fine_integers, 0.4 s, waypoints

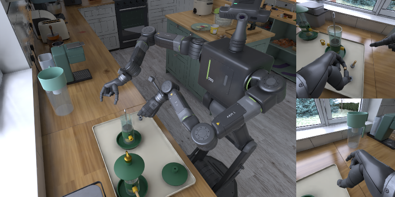R 536 -318 148, 44 38 -81, 65 -76 0, 47, tips 15 4 124, 15 89 125, 6 44 74, -10 41 66, -21 39 60. L 398 -198 98, 17 -63 -76, -87 -46 19, 0, tips 18 -34 106, 19 -55 108, 7 -44 64, -10 -41 58, -21 -41 53. Base. Camera 757 575 860, -36 -69 -62, -87 49 -3
53631,-31755,14846,-26332,-9624,-8471,4745,1484,396,12426,1451,8906,12546,630,4377,7386,-962,4068,6646,-2101,3878,5957,39811,-19796,9810,22280,-12397,6612,39,1800,-3430,10613,1888,-5507,10804,658,-4432,6412,-1025,-4138,5798,-2138,-4110,5262,0,0,0

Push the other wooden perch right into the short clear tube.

53602,-31703,14877,-26406,-9643,-8340,4780,1493,355,12427,1455,8921,12545,631,4377,7396,-965,4074,6647,-2077,3871,5959,41340,-12809,10411,21455,-6983,5662,0,1834,-3720,10485,1971,-5142,10597,659,-4435,6405,-967,-4102,5795,-2018,-4023,5334,-4,57,5
